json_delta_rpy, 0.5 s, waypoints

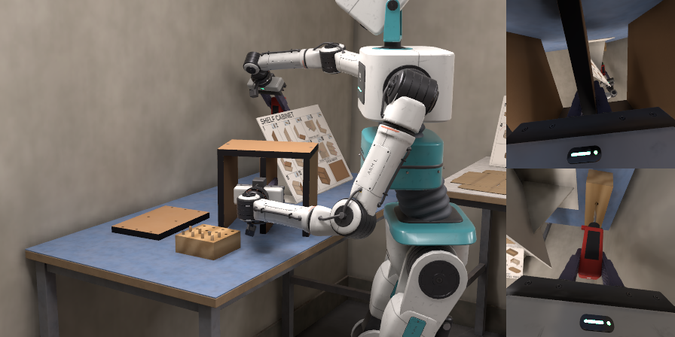R 370 -806 243, -35 -61 -71, 86 -51 1, 42. L 383 -145 125, -16 -99 2, 99 -16 0, 18. Base. Camera 299 1928 605, 6 -98 -21, -100 -6 0

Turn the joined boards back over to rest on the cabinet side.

{"right": {"position": {"x": -0.2, "y": 1.3, "z": -11.3}, "rotation": {"roll": 0.1, "pitch": -0.1, "yaw": 0.0}, "grip": 0.25}, "left": {"position": {"x": 0.3, "y": -0.8, "z": -1.1}, "rotation": {"roll": 1.6, "pitch": 0.1, "yaw": -0.1}, "grip": 0.00}, "base": {"forward": 0.1, "left": 0.0, "turn_left": 0.0}}
